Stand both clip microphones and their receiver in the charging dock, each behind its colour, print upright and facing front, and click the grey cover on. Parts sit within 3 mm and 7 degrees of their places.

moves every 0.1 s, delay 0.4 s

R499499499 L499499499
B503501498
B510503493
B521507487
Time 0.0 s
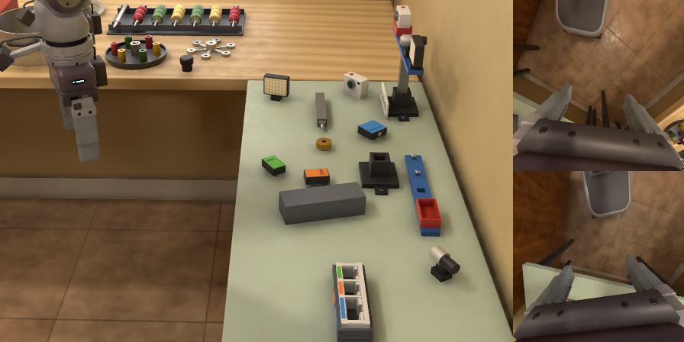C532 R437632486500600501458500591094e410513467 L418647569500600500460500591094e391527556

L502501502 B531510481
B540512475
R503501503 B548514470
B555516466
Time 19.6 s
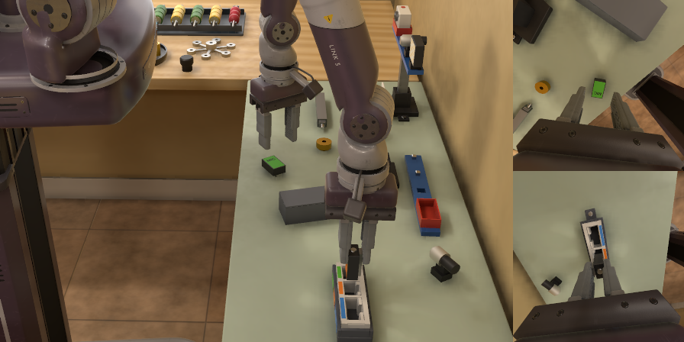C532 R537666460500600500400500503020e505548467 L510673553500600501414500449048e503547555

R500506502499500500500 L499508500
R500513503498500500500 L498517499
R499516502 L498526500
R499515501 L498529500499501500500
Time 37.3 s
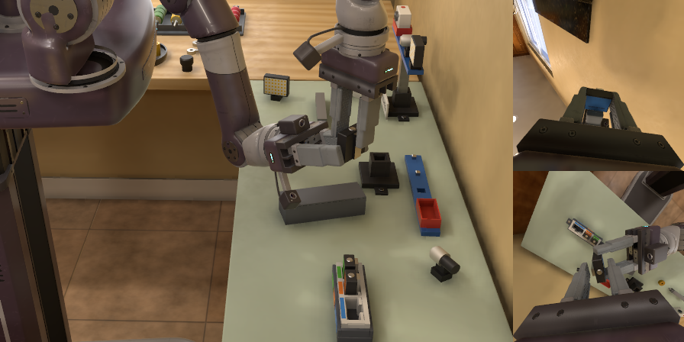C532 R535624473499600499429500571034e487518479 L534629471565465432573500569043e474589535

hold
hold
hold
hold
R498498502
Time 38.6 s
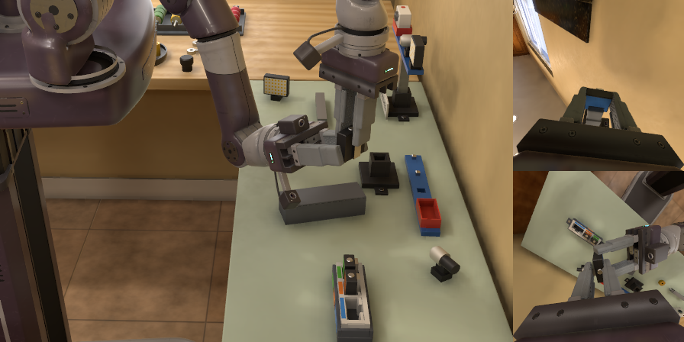C532 R535624474499600499429500571020e487518479 L534629471564465432573500569043e474589535

R500499500 L497500502
R502500497500498500500 L492502508
R504502492501496499500 L489505517
R505508487501489499500 L499504533501496501500
R504516482500483500500 L511502548502491502500
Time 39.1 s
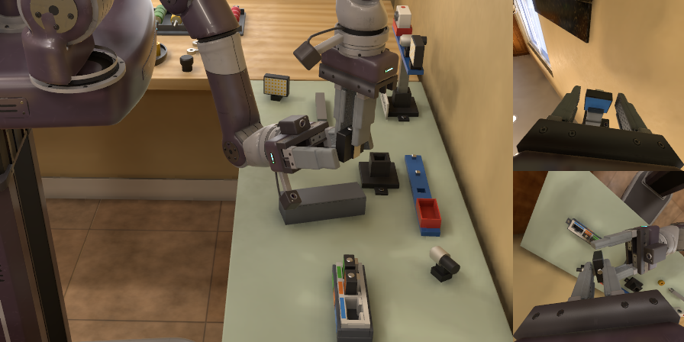C532 R535624474499600499429499571020e487518479 L534629471565465432573500569064e474589535

R503524480500479500500 L522500554502488502500
R501530478500478499500 L528498556502486503500
R499534478500478499500 L532496556502486503500
R498535479500479499500 L532495555501486502500
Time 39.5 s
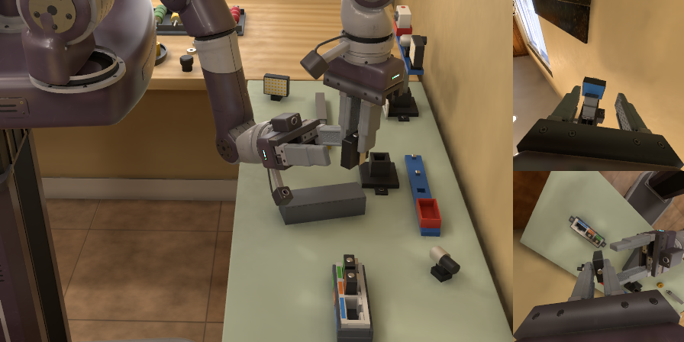C532 R537627469499600501421499562020e490521475 L533631482568467434570500572064e474586540

R497536481499480499500 L533495555501486502500
R497537483499480499500 L534495556501485503500
R497537485500482499500 L535495555501485504500
R497535487500486499500 L534495554501486504500
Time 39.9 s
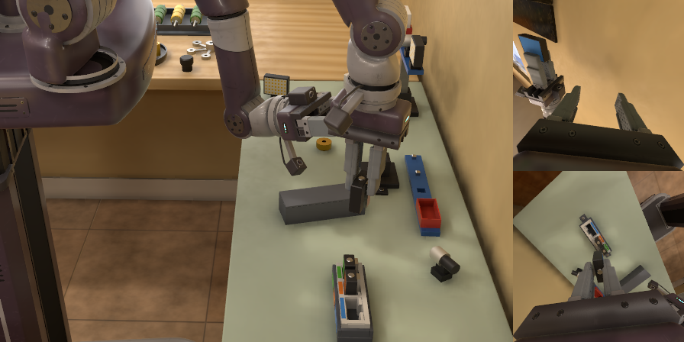C532 R538641459499600501406498533020e497531468 L546630505580472447555500584064e480581550

R497528491500493499500 L532495550501488503500
R498520496 L528495545501489503500
R498512499 L520495533501492503500
R498506500 L512497521500495502500
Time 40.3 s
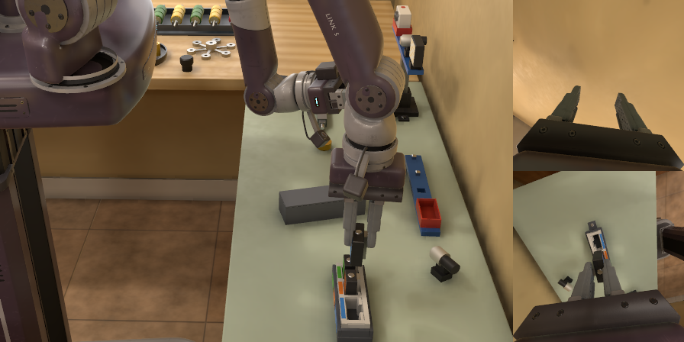C532 R537657452499600501400499506020e502543462 L561629528591477465536500593064e485577559

R499502500 L506498511500497501500
L502498505
R499500501
hold
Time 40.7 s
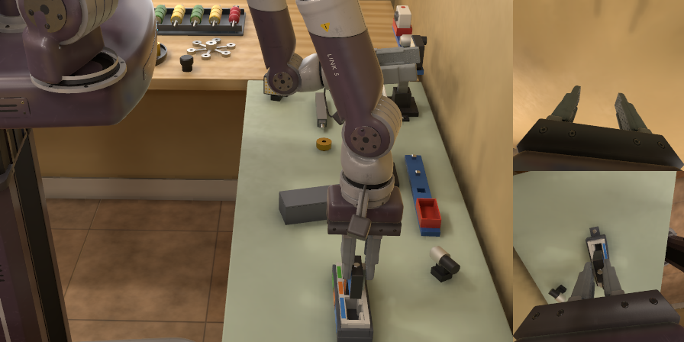C532 R537666450500600501400500502020e504548460 L572627544595482476524500597064e488575565

hold
hold
R499506500499500500500
R500513500498500500500
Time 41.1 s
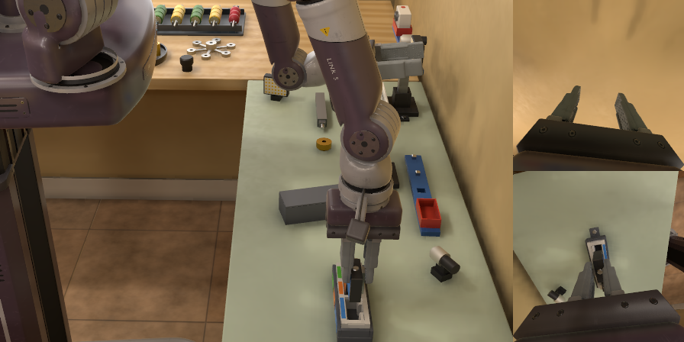C532 R537666449500600501400500503020e504549460 L573627546596483478522500597064e488575566

R500516500498500500500
R499515500
R499514501
R499514501
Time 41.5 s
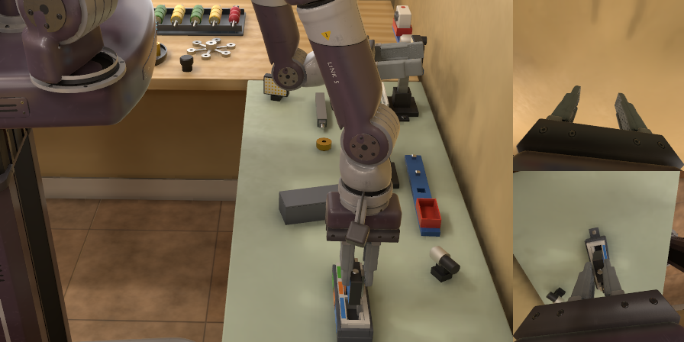C532 R537669449500600499400500503020e505551460 L573627546596483478522500597064e488575566

R499513502
R499510502
hold
hold
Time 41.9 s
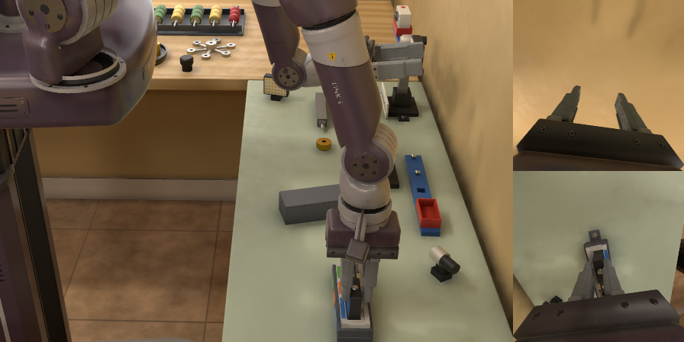C532 R537676449499600498400500503020e507557460 L573627546596483478522500597064e488575566

hold
R499502502500500500516
hold
hold
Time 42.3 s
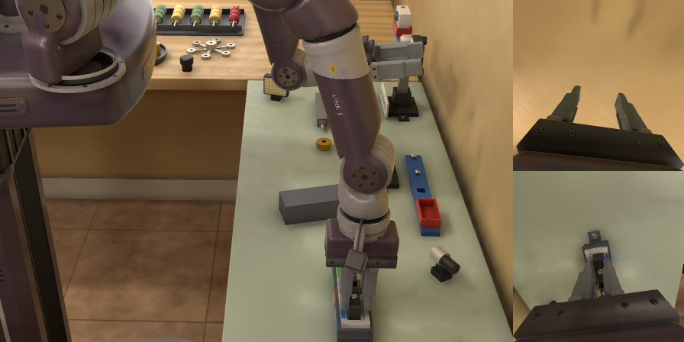C532 R537679449500600498400500503020e507559460 L573627546596483478522500597064e488575566

hold
R498497500 L498499501
R498495500
R499492501
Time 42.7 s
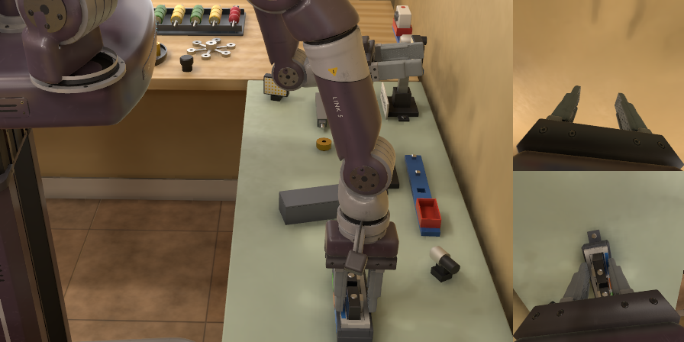C532 R537680449500600498400500502036e508560460 L573627546596483478522500597064e488575566

R500479502501500500500
R499466506
R497460522501506500500
R496461540501514500511
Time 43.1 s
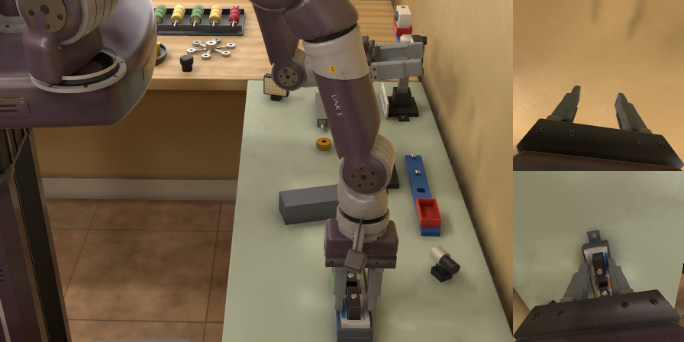C532 R537678449500600498400500502036e507559460 L573627546596483478522500597064e488575566

R495470550501525500500
R494480554500534500508
R494488557500537500500
R494493559501536500509
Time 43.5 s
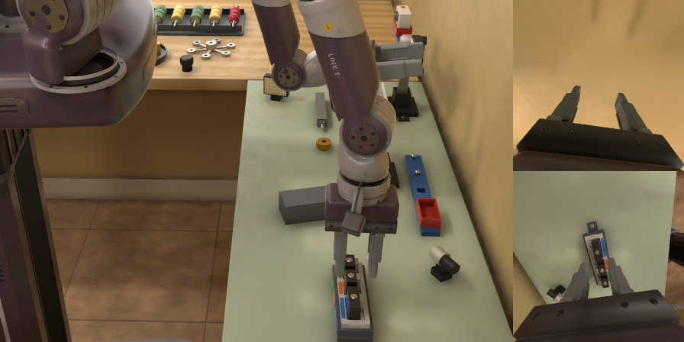C532 R537663458500600500401500512047e504544467 L573627546596482478522500597064e488575566

R494498560501535500500
R493503560501534500506
R494507559501536500500
R494512556501536500500
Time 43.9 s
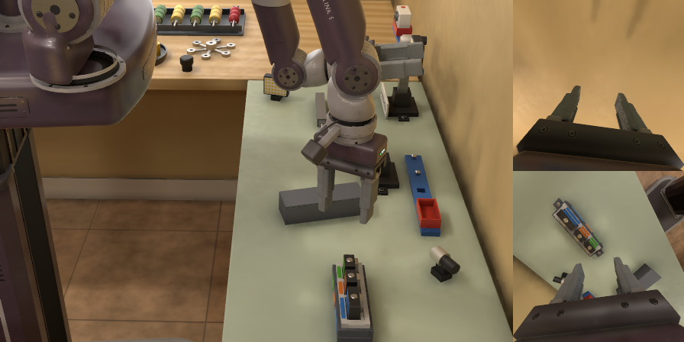C532 R534657482501600499420501560064e502538483 L573627546596483478522500598064e488575566

R494520552501530500500
R495526546501521500500
R496525530501511500500
R497521515501503500500
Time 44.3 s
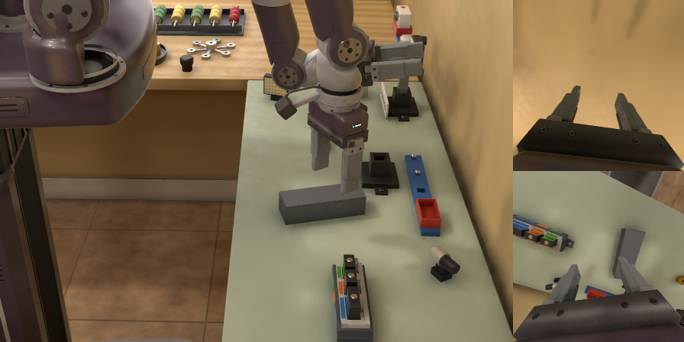C532 R532660507500600499461501592070e501541499 L573627546596483478522500598064e488575566

R498513505
R499505501
hold
hold
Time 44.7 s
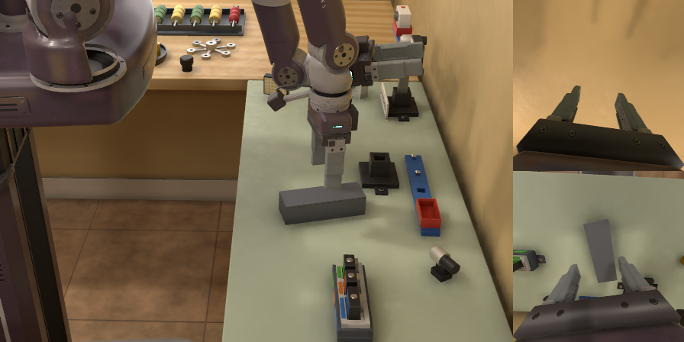C532 R531670521500600499480501598070e503551509 L573627547596483478522500597064e488575566

hold
hold
hold
R499500499
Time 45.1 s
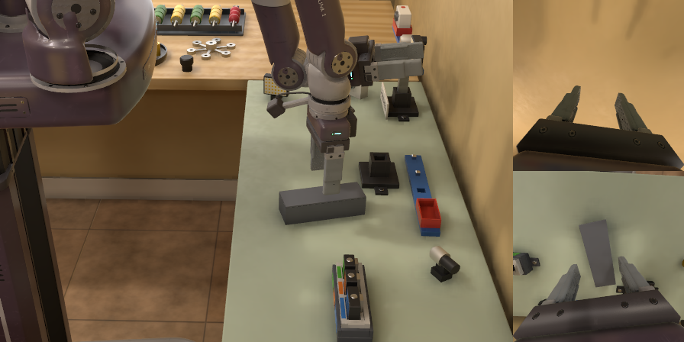C532 R531672521500600500479500598070e503552510 L573627547596483478522500597064e488575566

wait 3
R499506501500499499500
R498515501500498499500
R498523501
R498526501
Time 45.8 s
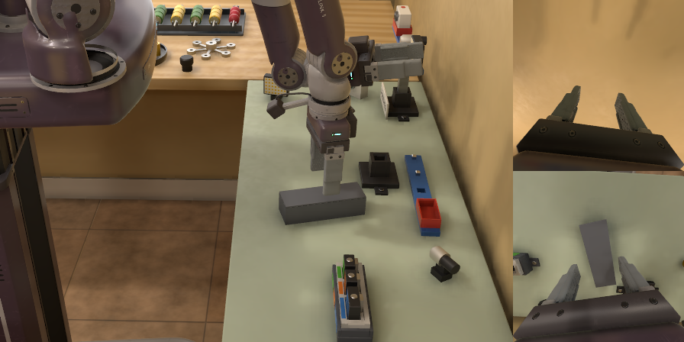C532 R531672521500600500479500598070e503552509 L573627546596483478522500597064e488575566

R498520501
R499512501
R499505500
R499502500
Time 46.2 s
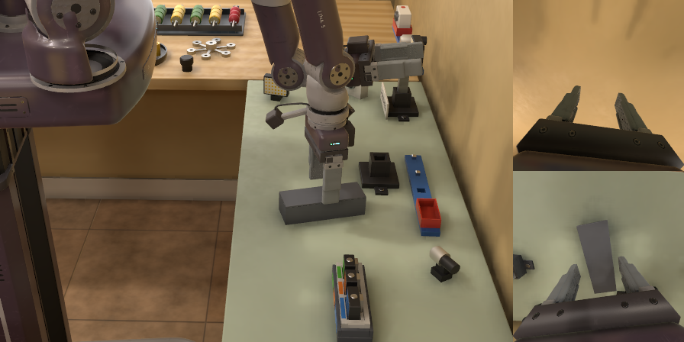C532 R531680522500600500478500597070e505560511 L573627546596483478522500597064e488575566

hold
hold
hold
R499499500501500500460
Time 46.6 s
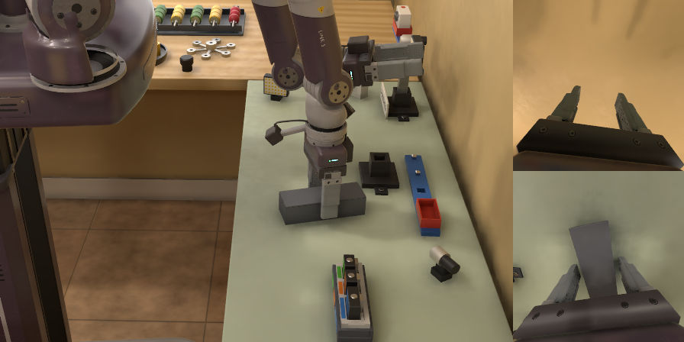C532 R530685522501600500478500597070e505563511 L573627546596483478522500597064e488575566

R499499500501500500460
R499499499500500500460
R499499499500500500490
R499493500500500500490
